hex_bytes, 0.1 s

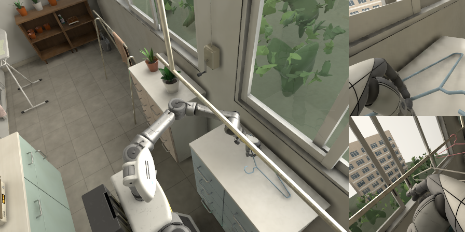R 144 584 41, 51 47 72, 83 -6 -56, 104, tips 9 -10 133, 25 112 135, 7 113 135, -11 113 131. L 292 1198 696, 2 93 -35, -100 0 -5, 0, tips 19 -43 121, 20 -59 122, 7 -48 67, -11 -46 60. Camera 2082, -10 74 66, 99 14 0

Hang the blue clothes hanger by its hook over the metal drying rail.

80080080080080080000080080080080080080080080080080080080085D7FC714800800800FFF8067EA8017FF817803800800800800800800
